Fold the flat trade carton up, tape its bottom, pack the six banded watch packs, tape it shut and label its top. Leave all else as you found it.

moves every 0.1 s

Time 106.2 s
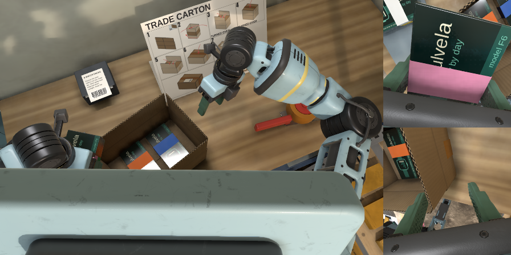C570 R510684329475595479572533561060e589656308 L431681291496599510599505486082e371644238

L550498533503473499500e541491542
L550498533504473498500e545490539
L550498533504473499500e548492535
L551499534503473499500e552494532
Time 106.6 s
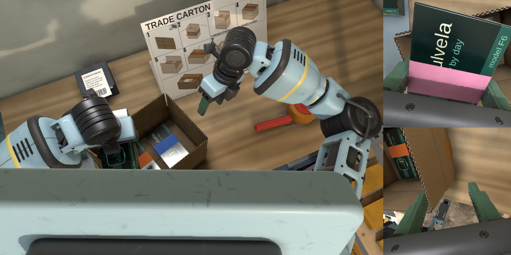C570 R510684329475595479572533561060e589657308 L450681304493599512597504523082e391641255

L551499534503473499500e556494528
L551499533504473499500e559495524
L546498530504475499500e557495518
L529499519503484499500e537498510
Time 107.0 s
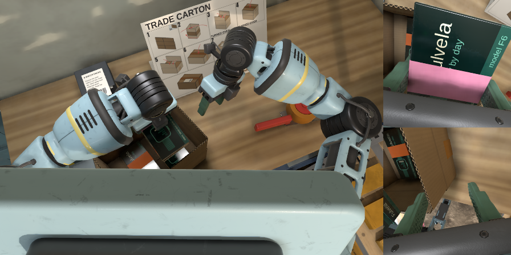C570 R510684329475595479572533561060e589657308 L474681319488598513579501561082e417638266

L509499507e512499503
Le499499500
hold
hold
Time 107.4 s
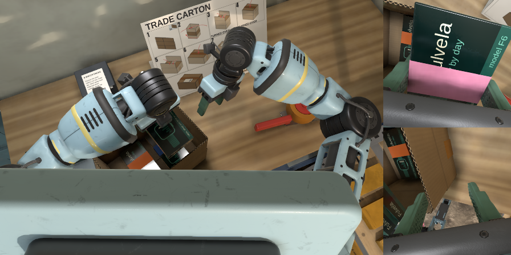C570 R510684329475595479572533561060e589657308 L474681320489598514578500563082e420638266

L501501500
L502513498
L503526496
L505530494499500499500
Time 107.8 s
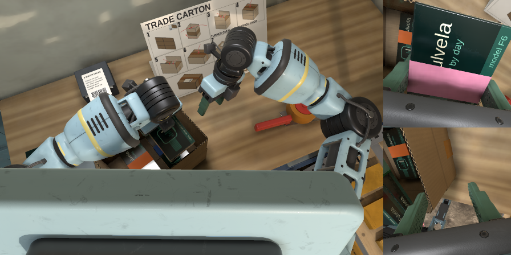C570 R510684329475595479572533561060e589657308 L475687319489598514578500563082e419641267

L505528493498500499500
L504531495496500497500
L502535498493500494500
L499538500492500493500e498523499
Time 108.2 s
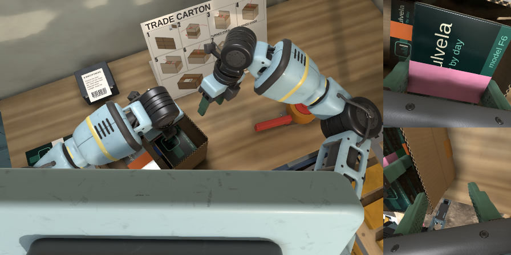C570 R510684329475595479572533561060e589657308 L477701317493599508578500563082e419651267

L499541501492500493500e500523498
L500542501495500496500e502524498
L500542500498500498500e503524498
L500541500e503522498
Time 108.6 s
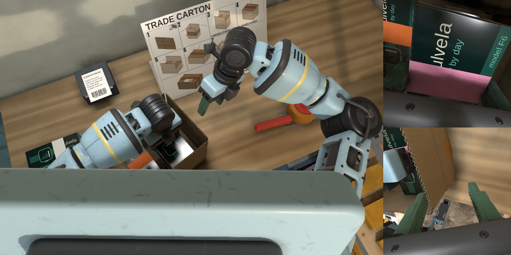C570 R510684329475595479572533561060e589657307 L476722317500600500578500563082e419661266

L500539500e504520497
L500533500e504517498
L500521501500500500517
L500511500
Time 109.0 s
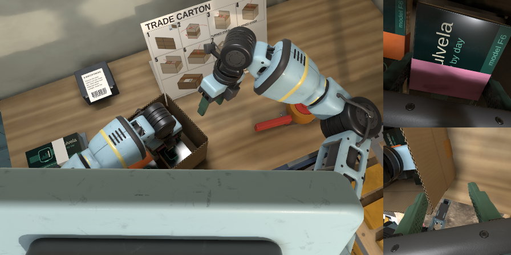C570 R510684329475595479572533561060e589657308 L476734317500600500578500563098e421668265

hold
hold
L500495500
L500472500
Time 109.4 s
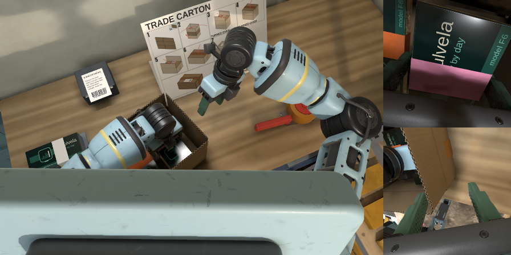C570 R510684329475595479572533561060e589657308 L476732317500600500578500563099e421669265

L500447500
L500435499e493465504
L499435498500502500500e495464503
L497435497500511500500e495465501
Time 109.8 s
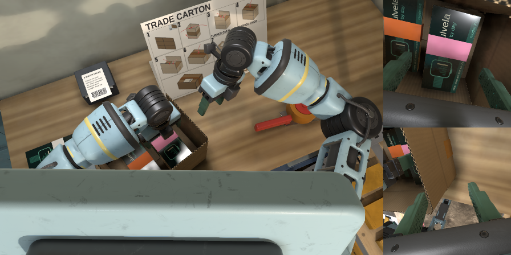C570 R510684329475595479572533561060e589656307 L476705317500600500580500560099e418655267

L493439495499521500500e494467500
L484448491499526500500
L473461486500527501500
L458478481500527501500
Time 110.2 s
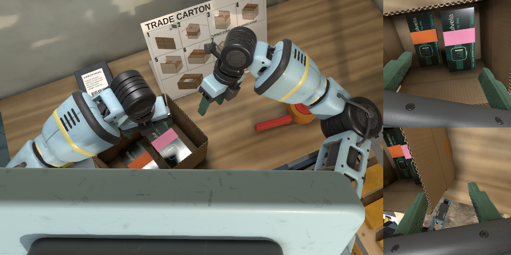C570 R510684329475594479572533561060e589657308 L467684312500600500597500525099e411644265

L447493477500527500500e448498478
L441501475499527500500e444493471
L440502474499526500500e446494466
L440503473499526500500e449502463
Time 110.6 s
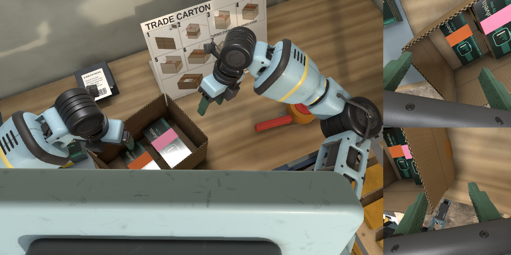C570 R510684329475594479572533561060e589657307 L442683301500600500599500485099e388642253

L440505474499527501500e454507461
L441509481500527501500e462509462
L444513490500527500500e470510466
L449524503499527500500e480514476
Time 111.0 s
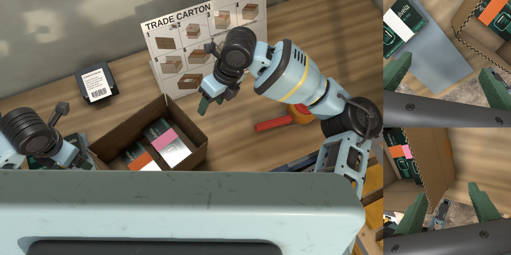C570 R510684329475595479572533561060e589656307 L417688294501600500585500447099e370645236

L453533516499527501500e490516487
L456537525500527501500e497516496
L457539529500527500500e502515502
L457541530500527500500
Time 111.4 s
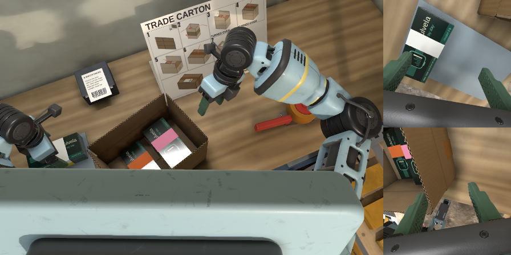C570 R510684329475595479572533561060e589657308 L398705305501600499556499417099e368652234

L460537528501525501500
L476524517501515501500
L492508507
L500501502501501501500
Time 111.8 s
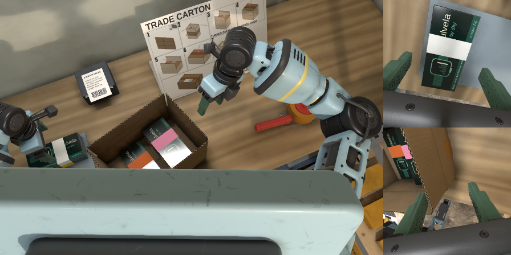C570 R510684329475595479572533561060e589656308 L389713311500600499540500408099e370656236

hold
L501503500500500500510
L500519500
L500536501
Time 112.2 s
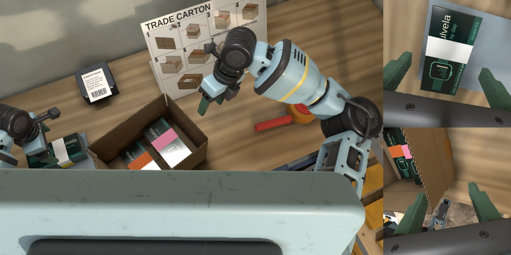C570 R510684329475595479572533561060e589656307 L389719311500600499540500408099e371658236

L500543501
L500540501
L500537500e504514501
L500534500501500500495e504512501
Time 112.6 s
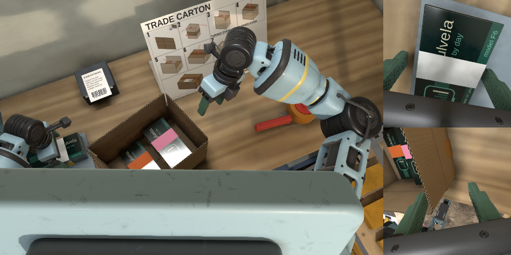C570 R510685329475595479572533561060e589657308 L389736311500600499540500408107e373666237

L500524500
L500514500500500500463
L500507500
hold
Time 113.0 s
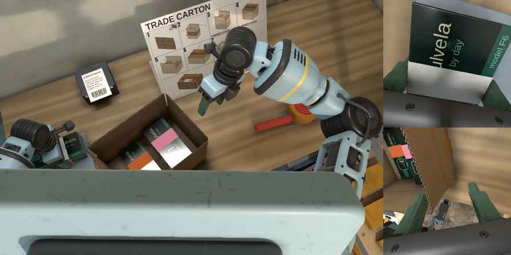C570 R510684329475595479572533561060e589656308 L389741311500600500540500408082e374669237

hold
L500498500
L500482500
L500462500
L502452498
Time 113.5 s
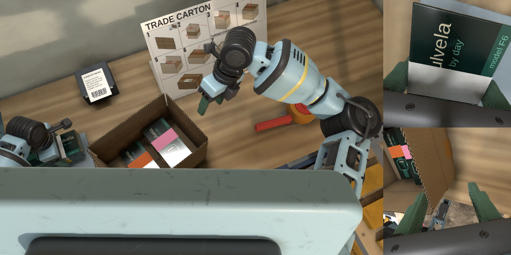C570 R510684330475595479572533561060e589657308 L389734311500600500540500408082e373666237

L504452493500498500500
L507452486501488500500e487477488
L509450480502477499500e484477483
L512450475503471499500e484480480
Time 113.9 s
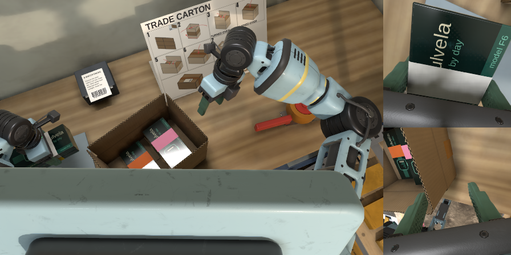C570 R510684330475594479572533561060e589657308 L392713306500600502555502417081e367657231

L515451472503469499500e486482479
L517452472503470499500e489481482
L519454474503470499500e493482487
L524462480502469498500e498484496
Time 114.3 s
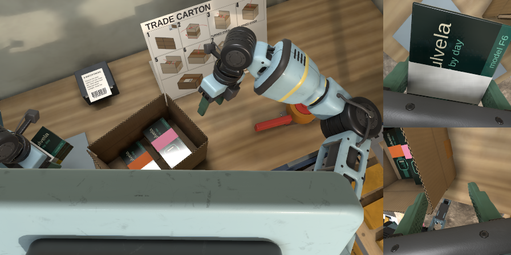C570 R510684329475594479572533561060e589657308 L398694295499600507584505445081e362649223

L531468488503469498500
L539479497503470499500
L546485505503470499500
L552492512503470498500
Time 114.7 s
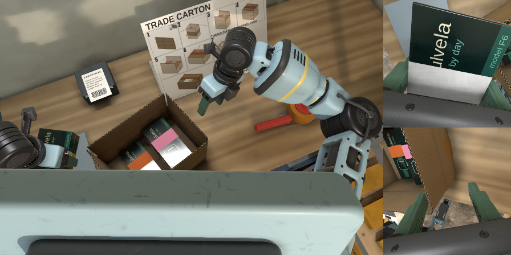C570 R510684329475595479572533561060e589657308 L412682292496599511599505489081e366644230

L556496515503470498500
L556498516503470499500e537491541
L556498517503470499500e541489539
L556498516504469499500e545491537
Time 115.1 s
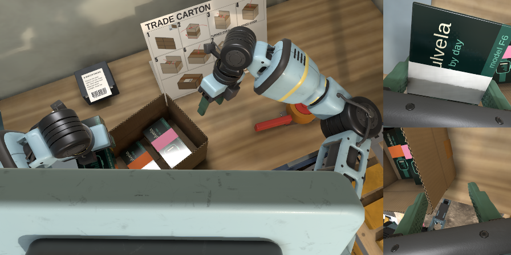C570 R510684329475595479572533561060e589656308 L439681299491599513592503539081e382640248

L552499514504472499500e545494532
L533499509502483499500e528496518
L511499503501494499500
hold
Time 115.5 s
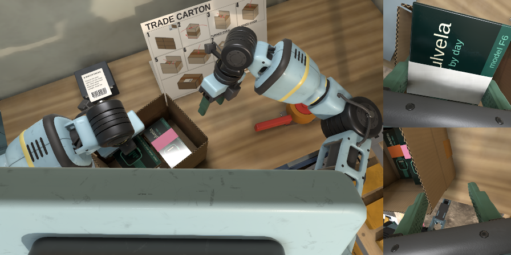C570 R511685329475594479572533561060e589657308 L454681303488598514578501563081e395638257

hold
L500500500
hold
L501507499
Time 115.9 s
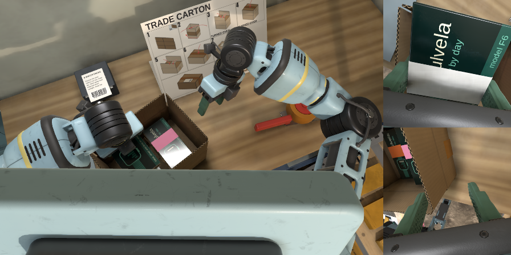C570 R510684329475595479572533561060e589657308 L454681303488598514578500563081e395638257

L501520497
L503529495499500499500
L505529494
L505529495497500498500
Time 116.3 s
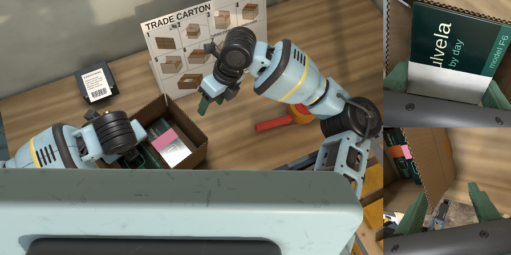C570 R510684329475595479572533561060e589657308 L455692301489599513578500563081e394645257

L503532497494500495500
L500536499492500494500
L499539501492500494500e497523497
L500541501494500494500e498523497
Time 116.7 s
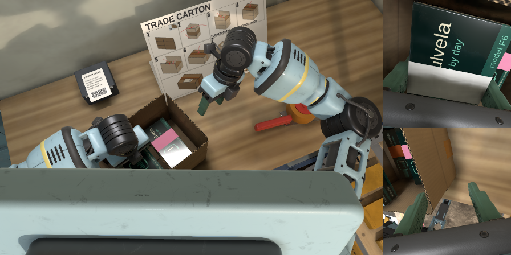C570 R510684329475595479572533561060e589657308 L456708301497600503578501563081e393655257

L500542500e499523496
L500542500499500499500e502523497
L500541500e503521497
L500537500e503519498
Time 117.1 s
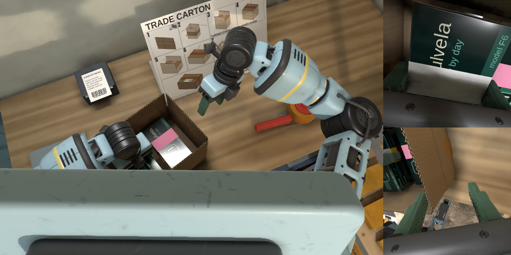C570 R510684329475595479572533561060e589657307 L456726301500600500578500563081e394665255

L500526501e502514498
L500516500500500500517e502508498
L500506500e500502499
hold
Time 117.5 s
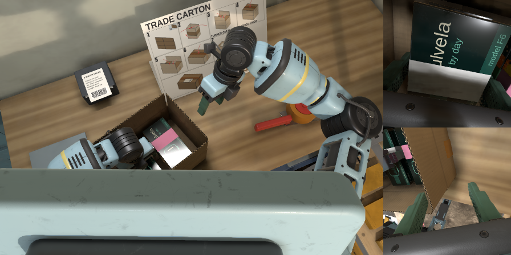C570 R510684329475595479572533561060e589656307 L456734301500600500578500563099e395669255

hold
R495505496 L500488500
R486516489 L500470499
R479523483 L500456500
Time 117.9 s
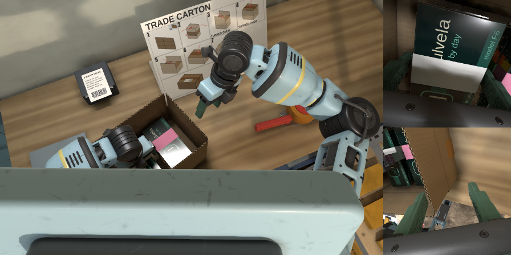C570 R508688327475595479572533561060e588658308 L456729301500600500578500563098e394666255

R477525482 L499451500
R478525482 L500452500e497473503
R479525482 L500453500e499472503
R476519496 L507462491
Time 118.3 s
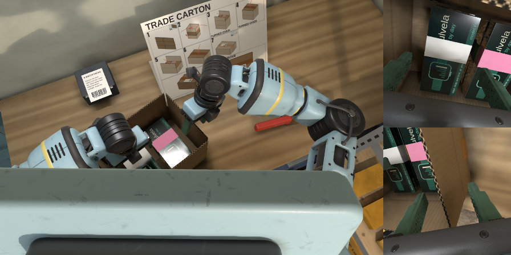C570 R498699319476595479572532561060e584664309 L456707301500600500578500563098e393655256

R470509520 L519479477
R467503537e460496512 L526493467
R466500543 L528496465
R466499543501500500500 L529496464
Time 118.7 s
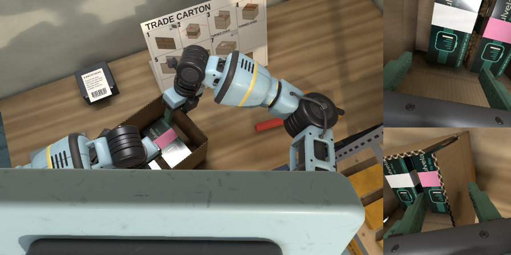C570 R484701332475594478572533561060e567663314 L466701289500600500578500563098e395653258

R466500542 L529497464
R478499528 L516490479501500498500
R500499501 L494479505503500495500
R516499482 L478474521505500493512
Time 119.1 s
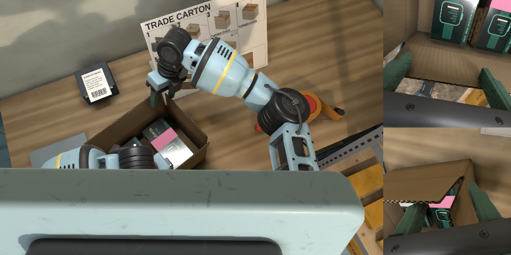C570 R476701342476595478572533561060e555662315 L471696281503600503577496563098e396651259

R521499475 L471475526506499492500
R521499475e532502496 L466482526506499492500e468496479
R521500475 L460489524506500493500
R521500474 L458495521506500493500
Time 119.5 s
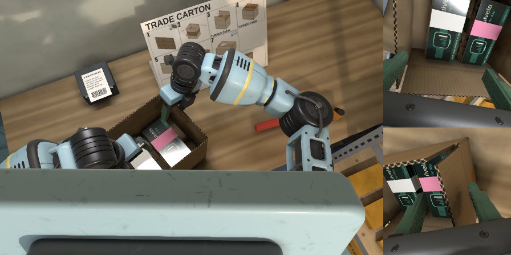C570 R485701331475595479572532561060e569664313 L456688292514598512576482563110e383650249

R521499474 L460499519506499493500
R521499475 L468508515505499494500
R521500475 L480521510
R516500481 L491523505501500499500
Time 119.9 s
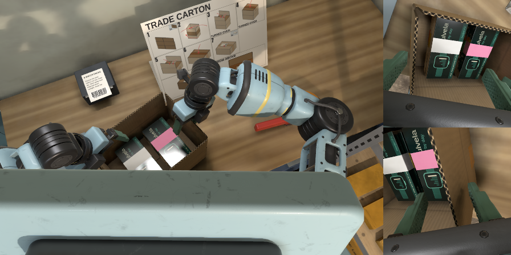C570 R494701320475595479572532561060e580665310 L443692298522596518573471562110e373656240

R508500491 L497512502
hold
hold
hold
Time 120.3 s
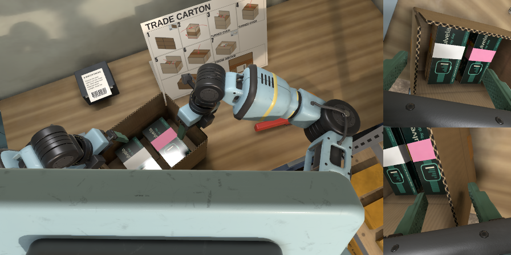C570 R496701318475595479572532561060e582665309 L442695299523596519573470562110e373658239

hold
R493500496501499499500 L509501507499499501500
R486500492502498498500 L517502514498498502500
R483503491 L522507519497498504500
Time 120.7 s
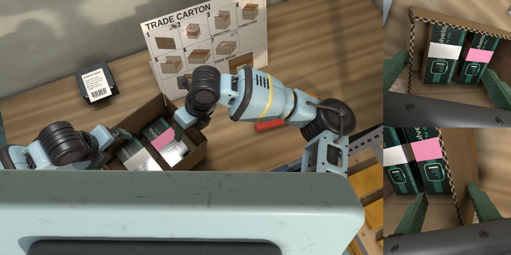C570 R494701316477595480572531562060e579665310 L444695301521596518573472563110e377657243

R483506491e486500504 L524513521496499505500e530496528
R483510490 L524521520494500506500
R482513490 L522525518494500506500
R485517491 L516524513495500505500
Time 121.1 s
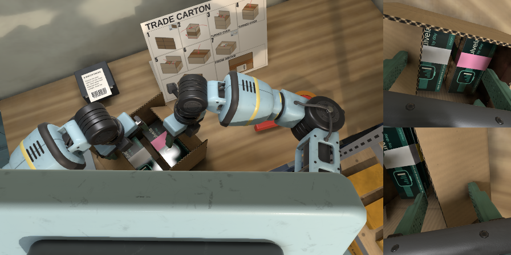C570 R487704312479596481572529563060e573666312 L455703310511599509574486565110e391657255

R489518493 L509520508497500504500
R492516495499499502500 L506518506497500503500
R495513497497499504500 L505518505497500503500
R498509499495500507500 L504516504498500503500
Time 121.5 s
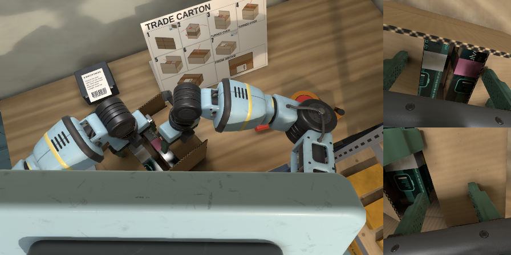C570 R483710310477595479571531563060e572670311 L458711313504600503575494566110e398659259

R500506501492500509500 L503513503498500503500
R501501502488500513500 L502512502498500502500
R502498502486500516500 L501511502498500502500
R503497503485500517500 L501508501
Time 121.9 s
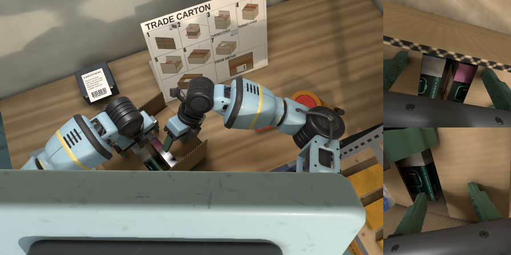C570 R484710310461585465564553557060e579674308 L459716313500600500575500566110e403661261

R504496504487499517500
R509490509499491519500 L500504501
R514483515511483521500 L500506501
R518478517516480523500 L500506501
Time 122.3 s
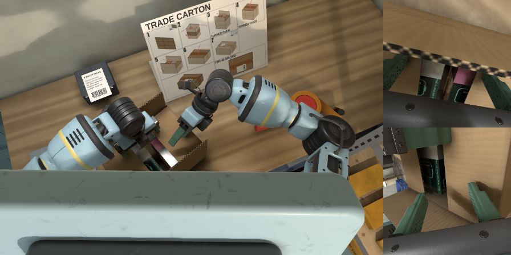C570 R487705314445570456538569562060e586677304 L459717313500600500575501566110e403661261

R519478516517479523504
R521480514518479523500
R523482512518479523500
R525483510517479523500e515498492
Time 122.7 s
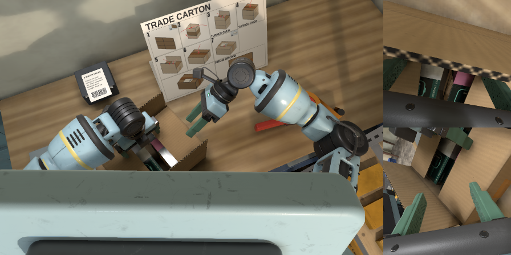C570 R497696320435561454492554584064e593678300 L459717313500600500575500566110e403662261

R526484507517478523500
R524488501517478523500
R522492492518479523500
R521496482518479523500
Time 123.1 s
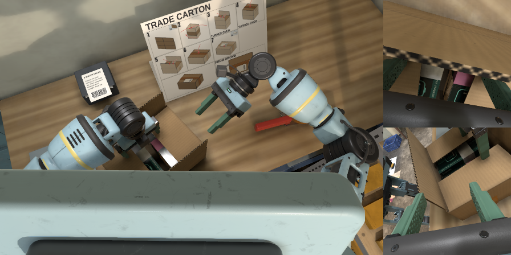C570 R507690320431551448451521585064e599678296 L459717313500600500575500566110e403662261

R518499476516480521500
R511501484510487513500
hold
R500500500
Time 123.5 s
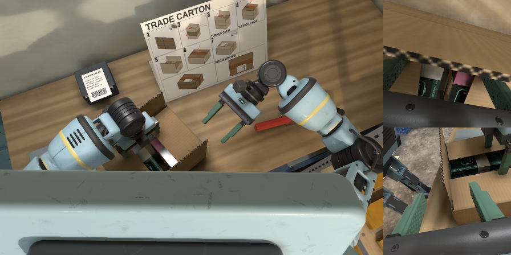C570 R512690313432546443434496575064e603680291 L459717313500600500575500566110e403662261

hold
R498501499
R490508489499501500500
R482515480499502500472
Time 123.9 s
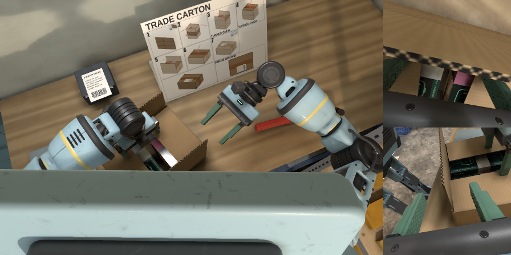C570 R510691311432545443434496575064e603681291 L459717314500600500575501566110e403662261

R480516479e501506496
R481514482500501500500
R482512485
R484511487500500500464
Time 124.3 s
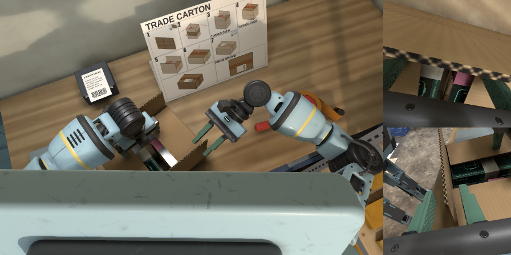C570 R502697303431545443435497576036e602684290 L459718314500600500575500566110e403662261

R490507492
hold
hold
R500500501499500499500
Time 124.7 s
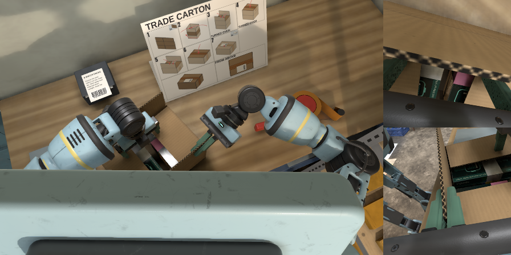C570 R499699301431545444436497577003e602686290 L459718314500600500575500566110e403662261

R496501505492500493500
R493501509484500487500
R491503511479500483500
R490505512478500482500
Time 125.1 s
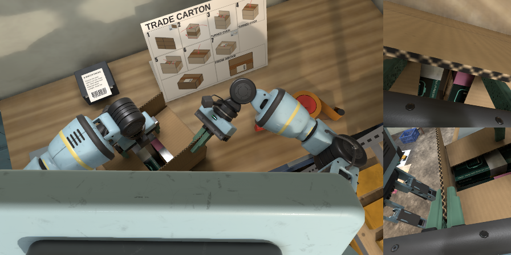C570 R497699303437545437437518576003e593687295 L459717314500600500575500566110e403662261

R490507512477500481500
R490508511477500481500
R491510510478500482500e470500513
R493510508481500484519
